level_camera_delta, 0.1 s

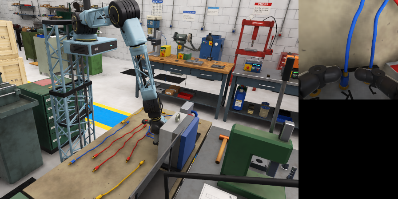R 118 694 998, 30 93 21, 41 -32 85, 21, tips 0 -24 158, 30 121 160, 0 21 160, -30 119 162. Base. Camera 746, 2 40 92, 100 -5 0

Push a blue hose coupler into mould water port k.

R499498501t500499499i500504497m500500500r500504496 B500500500
